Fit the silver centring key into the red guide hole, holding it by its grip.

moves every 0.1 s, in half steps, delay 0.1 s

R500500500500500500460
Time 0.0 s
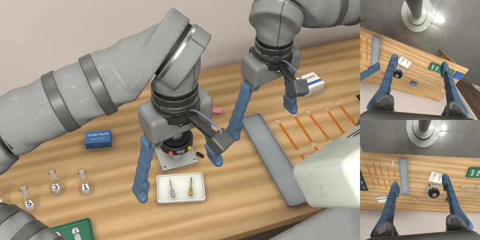C545 R537667410500600500413500450124e615620436 L497652365500600500414500450124e425610329

R486512503500502500460
R467530508500506500460
R439554512500510500500
R418574517500514500460
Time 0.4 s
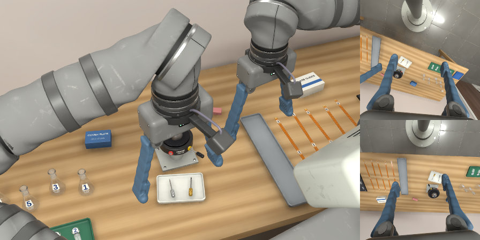C545 R533671411500600500412500453100e611622437 L497652365500600500414500450124e425610329

R404588520500516500460
R400596521500516502460
R400600521502516501462
R402604521502518501500e416570493
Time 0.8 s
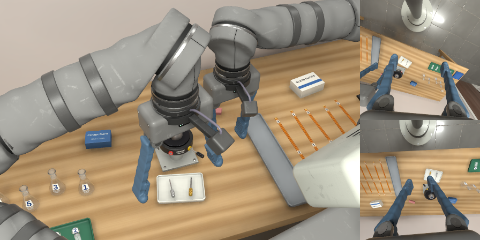C545 R518685414501600499408501460028e597630437 L497652365500600500414500450124e425610329

R404608520502518501500
R408612519500518502500
R414614518500518502500
R422616516501516504500
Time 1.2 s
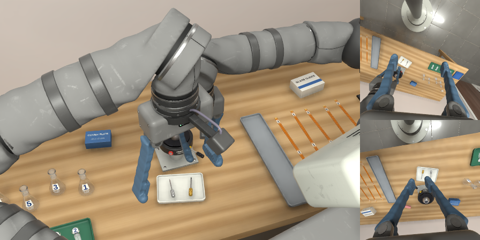C545 R503703418501600499405501470028e584641435 L497652365500600500414500450124e425610329

R434614515503516503500
R445610513503514503500e458574477
R459600510502512501500e468568477
R471588507
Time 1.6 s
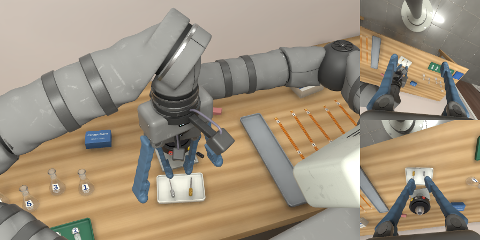C545 R493721420501600500402501478028e575652431 L497652365500600500414500450124e425610329

R482574504500504502500
R490560502
R494542501
R496524501
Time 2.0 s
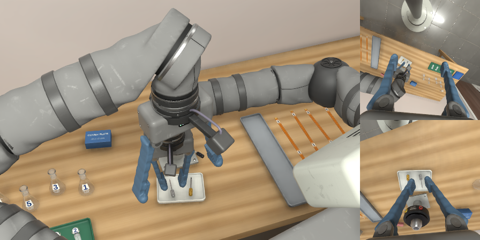C545 R491732420500600500402500480028e573659429 L497652365500600500413500450124e425610329

hold
hold
hold
R500502500500500500487
R500518500
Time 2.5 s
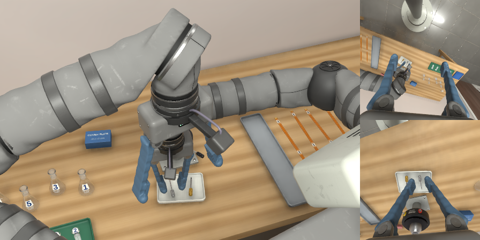C545 R490733420500600500402500480028e573659429 L497652365500600500414500450124e425610329

R501534498
R501544498
R501542498
R500532500
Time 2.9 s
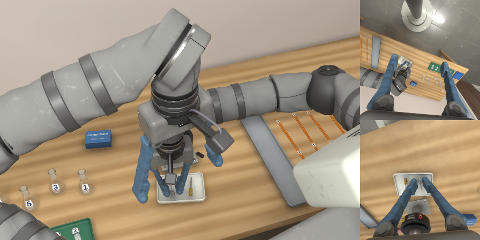C545 R491739420500600500402500480015e573663428 L497652365500600500414500450124e425610329

R499524502
hold
R500510500
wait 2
R500510500500500500493
R500512500
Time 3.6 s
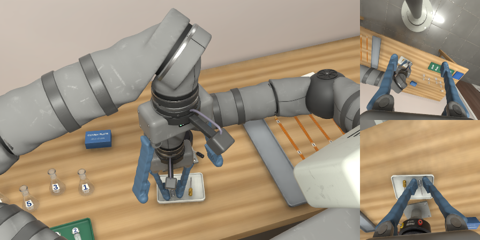C545 R490741420500600500402500480015e573664427 L497652365500600500414500450124e425610329

hold
hold
R502512500500500500497
hold
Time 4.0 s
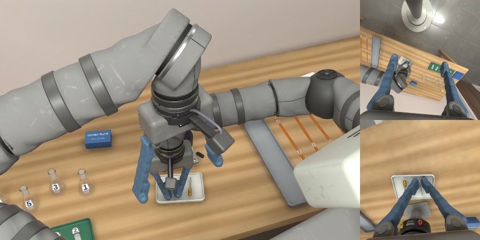C545 R490741420500600500402500480008e573664427 L497652365500600500414500450124e425610329

hold
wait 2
R502492500500508500500
R500470498500516500500e501494504
R495446497500528500500
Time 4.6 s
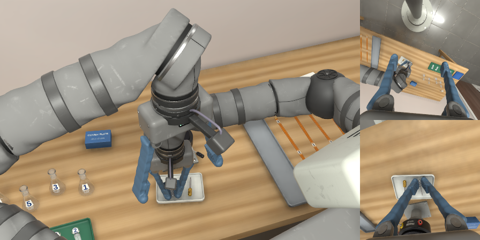C545 R490741420500600500402500482008e573664427 L497652365500600500414500450124e425610329

R489426496500538500500
R481426496500544500500
R471430501500546500500
R475454516500544498500
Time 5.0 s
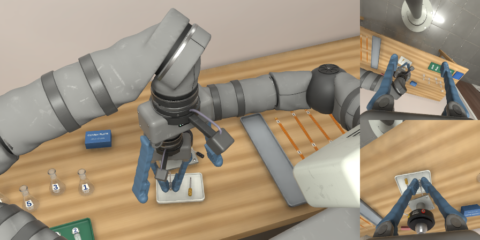C545 R488730420499600500400499502008e571659428 L497652365500600500414500450124e425610329

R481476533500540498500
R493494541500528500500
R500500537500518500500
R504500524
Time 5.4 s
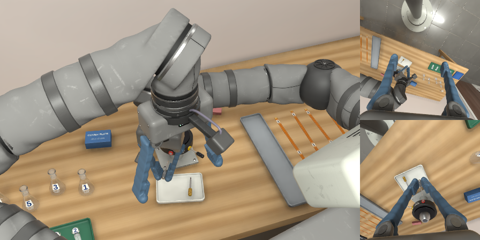C545 R486725424500600500403500523008e569657427 L497652365500600500414500450124e425610329

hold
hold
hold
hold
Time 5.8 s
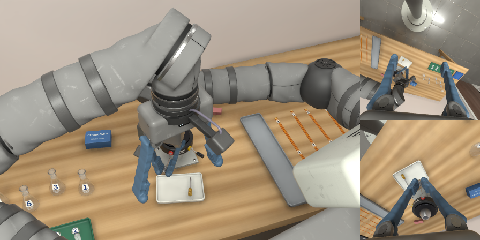C545 R486726427500600500403500525008e569657427 L497652365500600500414500450124e425610329

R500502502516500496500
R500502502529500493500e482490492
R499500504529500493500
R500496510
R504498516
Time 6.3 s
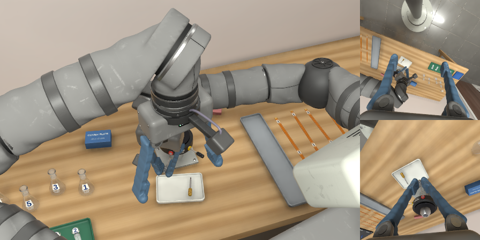C545 R486726427503599512403500525008e567655427 L497652365500600500414500450124e425610329

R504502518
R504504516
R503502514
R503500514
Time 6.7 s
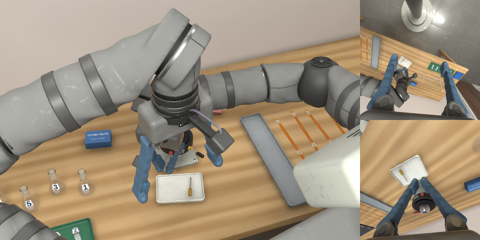C545 R487726430504599514403500525008e567655427 L497652365500600500414500450124e425610329

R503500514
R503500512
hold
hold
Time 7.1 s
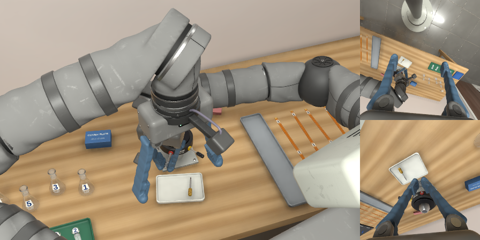C545 R487726431504599514403500525008e568655427 L497652365500600500414500450124e425610329

hold
hold
R501500504
R501500506
R502500508
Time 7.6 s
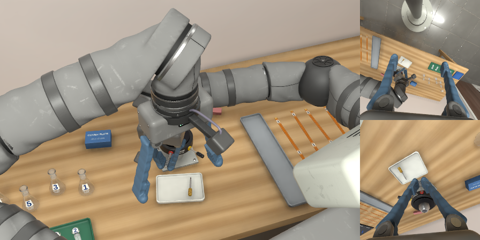C545 R487726432504599514403500525008e568655427 L497652365500600500414500450124e425610329

hold
R501500506
hold
hold
R501500506502500500532
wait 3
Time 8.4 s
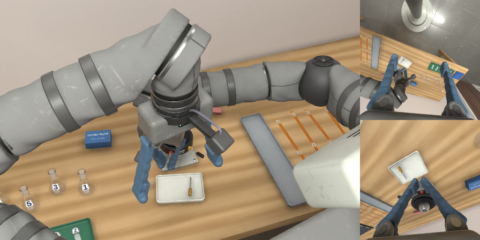C545 R487726433504599514403500525019e568655427 L497652365500600500413500450124e425610329

hold
R500500498
R499488496
R498464490
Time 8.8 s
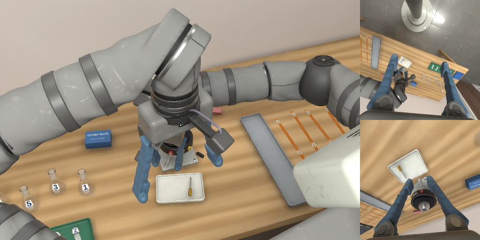C545 R487726433504599515403500525040e568655427 L497652365500600500413500450124e425610329

R495436481
R493410469
R490402457
R487404452e483446496
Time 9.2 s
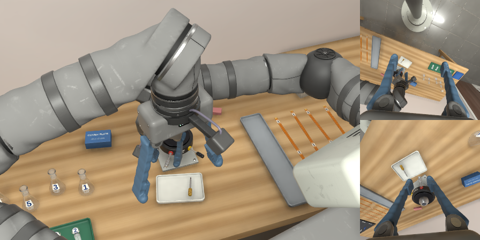C545 R487715430504599515403500525040e567647428 L497652365500600500414500450124e425610329

R488418449
R489432453
R491452463
hold
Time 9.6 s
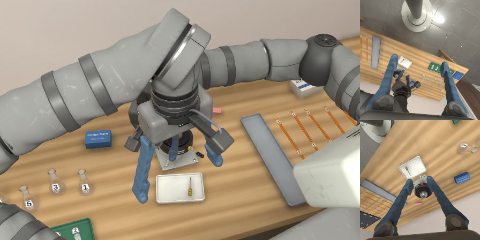C545 R485702422503599515403500525040e564640427 L497652365500600500414500450124e425610329

R498488490
hold
R500498500
hold
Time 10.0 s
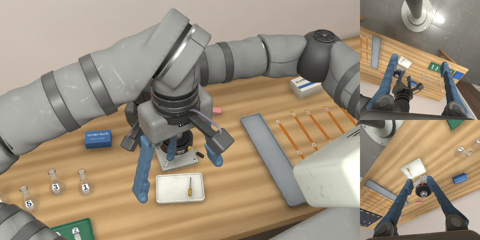C545 R484700420504599515403500525040e564639427 L497652365500600500414500450124e425610329

hold
hold
hold
hold
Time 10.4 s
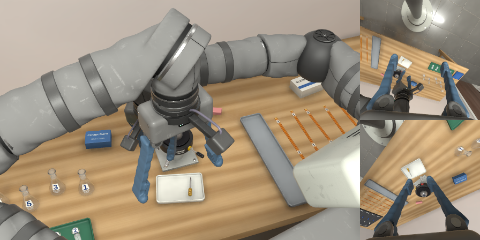C545 R484700420504599515403500525040e564639427 L497652365500600500414500450124e425610329

hold
hold
hold
hold
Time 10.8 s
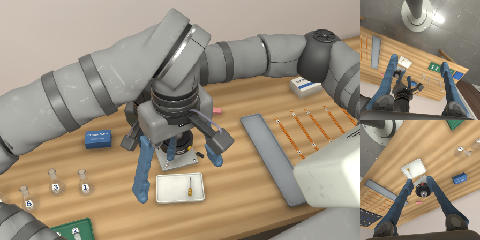C545 R484700420504599515403500525040e564639427 L497652365500600500414500450124e425610329

done
